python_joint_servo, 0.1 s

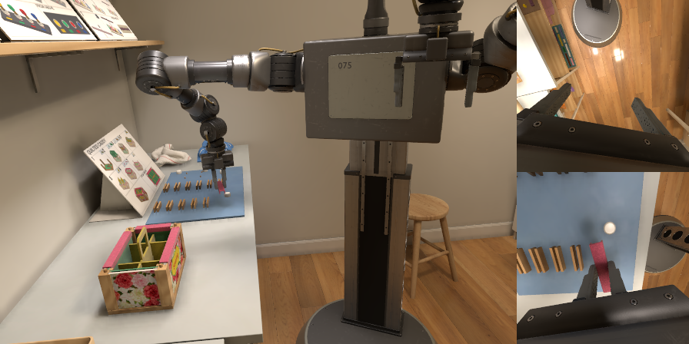R joints 104 57 119 136 53 -22 50, 70 -529 81, 0 0 -100, -61 79 0, 20. L joints 141 26 -99 129 -69 44 -162, 356 150 439, 0 0 -100, 0 100 0, 110. Torso joints 766. Base. Camera 1133 149 576, -84 -41 -34, -41 91 -8
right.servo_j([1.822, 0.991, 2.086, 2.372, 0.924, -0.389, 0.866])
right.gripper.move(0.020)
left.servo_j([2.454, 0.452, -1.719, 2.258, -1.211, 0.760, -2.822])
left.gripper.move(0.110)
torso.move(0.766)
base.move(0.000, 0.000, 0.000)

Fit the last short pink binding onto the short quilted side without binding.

right.servo_j([1.846, 0.775, 2.112, 2.382, 0.882, -0.353, 0.921])
right.gripper.move(0.000)
left.servo_j([2.453, 0.453, -1.720, 2.258, -1.211, 0.760, -2.824])
